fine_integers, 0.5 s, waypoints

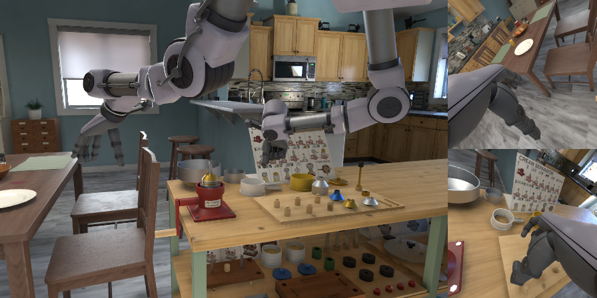R 326 -465 973, 16 4 -99, 8 -100 -2, 35, tips 15 12 113, 24 81 114, 5 44 75, -11 40 66, -27 38 60. L 641 -27 1046, 0 0 -100, -100 0 0, 96, tips 15 12 123, 26 -105 124, 5 -106 125, -16 -106 122, -40 -102 103. Base. Camera -34 564 1241, 45 -87 -19, -89 -46 0
32569,-46455,97322,-30985,-1168,-2489,3500,1538,1214,11298,2388,8075,11437,500,4354,7451,-1129,3993,6612,-2704,3761,5959,64121,-2703,104619,22211,-22205,3,9600,1503,1197,12309,2592,-10542,12444,500,-10618,12530,-1611,-10633,12168,-3972,-10202,10319,0,0,0

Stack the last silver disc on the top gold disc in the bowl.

15641,-56939,92239,-31242,1578,-1786,3528,1545,1185,11295,2377,8088,11432,500,4355,7487,-1130,3993,6647,-2705,3762,6019,64117,-2709,104604,22222,-22208,2,9600,1500,1196,12309,2592,-10542,12444,500,-10618,12530,-1612,-10633,12168,-3972,-10201,10319,12,-8,-1
